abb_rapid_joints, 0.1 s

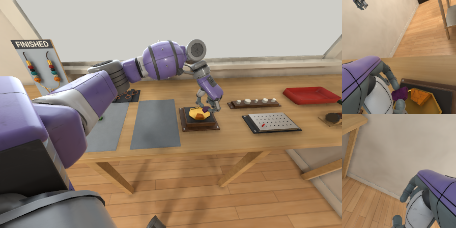R joints 153 78 -113 97 -118 88 -107, 506 -507 165, 0 0 -100, 56 -83 0, 16, tips 17 25 107, 17 69 108, 6 43 74, -10 40 66. L joints 102 48 -66 87 109 -79 -57, 523 163 62, -1 0 -100, 4 100 0, 11, tips 17 -28 107, 19 -64 108, 6 -45 63, -10 -43 56. Torso joints 392. Base. Head 40 46. Camera 162 51 391, 54 45 -71, 64 -77 0
T_ROB_R: MoveAbsJ [152.5,77.8,-112.8,97.5,-117.9,88.2,-107.2], vmax, fine, tool0;
T_ROB_R: g_MoveTo 16.2;
T_ROB_R: Set_thumb [16.9,25.0,106.8];
T_ROB_R: Set_index [16.9,69.2,108.2];
T_ROB_R: Set_middle [6.2,43.2,74.2];
T_ROB_R: Set_ring [-9.8,40.3,65.5];
T_ROB_L: MoveAbsJ [101.6,48.5,-66.0,87.1,108.8,-79.4,-57.2], vmax, fine, tool0;
T_ROB_L: g_MoveTo 11.2;
T_ROB_L: Set_thumb [17.4,-28.2,107.1];
T_ROB_L: Set_index [18.7,-63.9,108.4];
T_ROB_L: Set_middle [6.4,-44.8,62.5];
T_ROB_L: Set_ring [-10.1,-42.7,55.7];
Set_torso [391.7];
Set_base [0.0,0.0,0.0];
Set_head [39.9,45.5];

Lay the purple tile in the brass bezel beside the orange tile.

T_ROB_R: MoveAbsJ [152.5,77.9,-112.8,97.5,-117.8,88.2,-107.2], vmax, fine, tool0;
T_ROB_R: g_MoveTo 16.6;
T_ROB_R: Set_thumb [16.4,25.0,106.8];
T_ROB_R: Set_index [16.6,69.2,108.1];
T_ROB_R: Set_middle [6.2,43.3,74.3];
T_ROB_R: Set_ring [-9.8,40.3,65.6];
T_ROB_L: MoveAbsJ [100.8,46.8,-66.3,86.1,108.3,-79.5,-59.3], vmax, fine, tool0;
T_ROB_L: g_MoveTo 0.0;
T_ROB_L: Set_thumb [17.2,-33.2,104.7];
T_ROB_L: Set_index [18.9,-56.2,105.2];
T_ROB_L: Set_middle [6.3,-44.8,62.4];
T_ROB_L: Set_ring [-10.1,-41.9,56.4];
Set_base [-0.1,0.0,0.0];
